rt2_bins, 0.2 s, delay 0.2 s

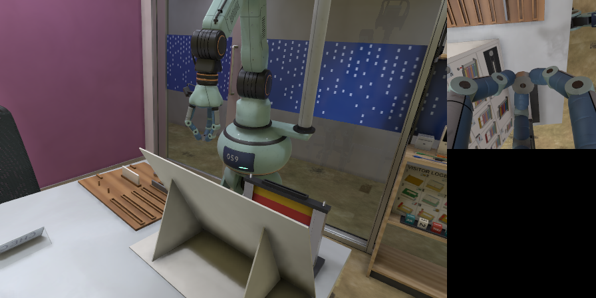R 368 35 254, -1 -1 -100, -72 70 0, 18, tips 0 -16 146, 17 9 146, -13 8 146. Base. Camera 994 461 491, -82 -47 -34, -52 85 7

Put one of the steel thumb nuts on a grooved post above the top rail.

0 130 155 128 128 128 158 250 128 128 129 128 128 129 128 128 128 128 128 128
